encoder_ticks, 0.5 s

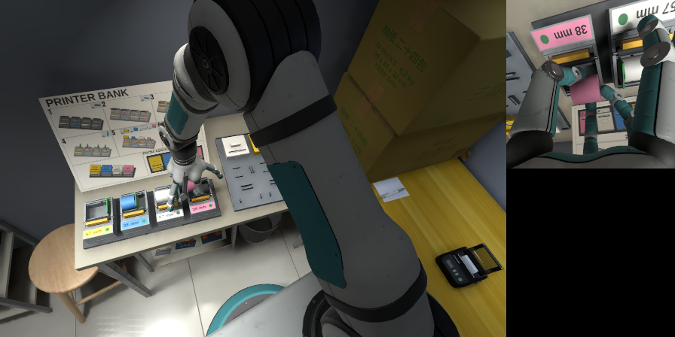R joints -9 47 105 -2 28 0, 566 74 78, 0 -2 -100, 98 19 0, 34, tips 0 -25 146, 89 -29 145, 13 18 146, -16 23 146, -90 -29 145. Torso joints 842. Base. Camera 148 174 815, 44 -34 -83, -49 -87 10
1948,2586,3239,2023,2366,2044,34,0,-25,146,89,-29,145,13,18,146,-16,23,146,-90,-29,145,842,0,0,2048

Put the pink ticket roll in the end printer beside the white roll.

1949,2603,3233,2022,2356,2044,19,0,-20,144,89,-29,145,11,18,145,-11,17,143,-89,-29,145,842,0,0,2048
